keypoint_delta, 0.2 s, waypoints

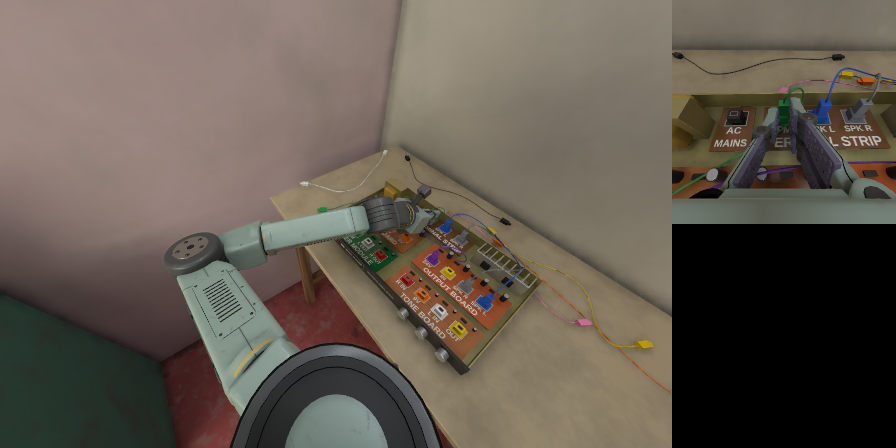R 265 501 481, 69 51 50, 58 1 -81, 12. Base. Camera 547, 0 75 67, 100 0 0

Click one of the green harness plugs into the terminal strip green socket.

R497495498488502514508502486 B500500500
